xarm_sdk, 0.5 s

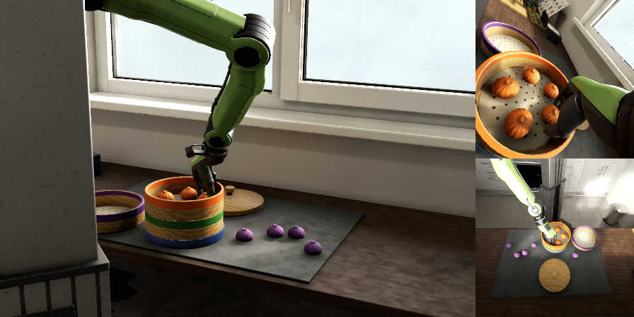R 245 -479 110, 0 -11 -99, 100 2 0, 28, tips 15 17 124, 16 77 125, 6 43 74, -10 40 66. Camera -1253 105 668, 88 -39 -28, -41 -91 1
arm.set_servo_cartesian([244.7, -479.0, 109.9, -179.8, 6.3, 91.5])
arm.set_gripper_position(251)
arm.move_thumb(14.7, 16.8, 124.3)
arm.move_index(15.5, 76.8, 125.2)
arm.move_middle(6.4, 43.5, 74.1)
arm.move_ring(-10.2, 40.3, 65.7)

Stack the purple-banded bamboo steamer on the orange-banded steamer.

arm.set_servo_cartesian([247.4, -479.6, 130.7, -175.2, 8.5, 86.6])
arm.set_gripper_position(253)
arm.move_thumb(14.8, 16.6, 124.3)
arm.move_index(15.6, 77.0, 125.2)
arm.move_middle(6.4, 43.5, 74.2)
arm.move_ring(-10.2, 40.3, 65.8)
